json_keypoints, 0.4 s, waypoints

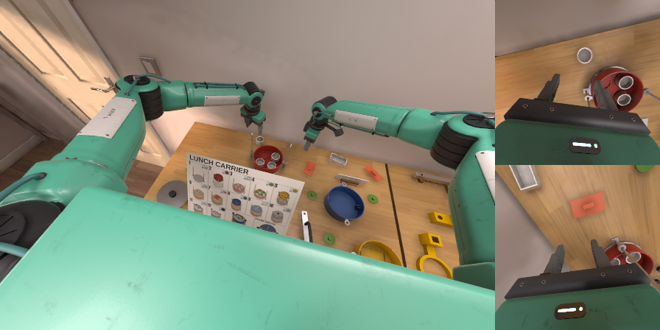R 695 -143 122, -1 -2 -100, -94 34 0, 51. L 719 134 141, 15 -4 -99, -41 -91 -2, 66. Base. Camera 126 16 738, 52 13 -84, 25 -97 0
{"right": {"points": [696.0, -140.1, 241.7, 728.3, -155.0, 121.7, 661.9, -130.6, 121.7]}, "left": {"points": [701.2, 139.2, 259.3, 700.9, 95.0, 139.7, 736.2, 173.3, 141.6]}, "base": [0.0, 0.0, 0.000]}

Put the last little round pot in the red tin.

{"right": {"points": [695.6, -157.5, 241.2, 728.7, -169.0, 121.1, 661.4, -146.9, 121.3]}, "left": {"points": [712.5, 105.1, 237.5, 729.4, 62.3, 118.7, 739.7, 147.6, 120.5]}, "base": [0.0, 0.1, 0.000]}
